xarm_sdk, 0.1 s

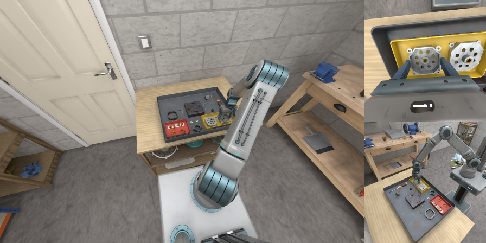R 509 -305 40, -1 1 -100, -4 100 1, 79. Base. Camera -3 134 756, 60 -13 -79, -21 -98 0
arm.set_servo_cartesian([508.6, -304.7, 40.1, 179.5, -0.4, -177.7])
arm.set_gripper_position(610)
base.move(0.0, 0.0, 0.0)

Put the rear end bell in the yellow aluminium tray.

arm.set_servo_cartesian([507.6, -304.6, 35.0, 179.5, -0.4, -177.7])
arm.set_gripper_position(726)
